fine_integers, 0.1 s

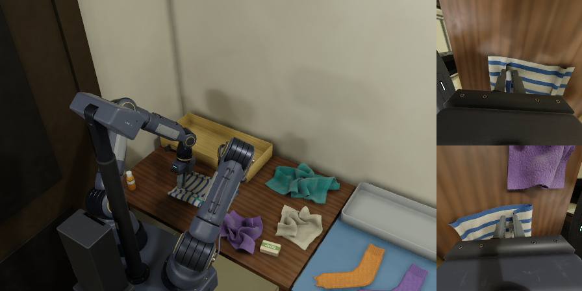R 442 -33 24, -29 -1 -96, -96 0 29, 14. L 431 171 29, -29 1 -96, 96 0 -29, 14. Base. Camera -607 -828 1376, 62 47 -63, 57 -82 -5
44198,-3262,2361,20558,-20619,-2994,1445,43109,17135,2852,-20625,-20512,3000,1390,0,0,0

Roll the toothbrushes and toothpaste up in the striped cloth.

44795,-3229,2120,20988,-21058,-2225,1445,43707,17166,2605,-21060,-20951,2239,1391,-3,2,1
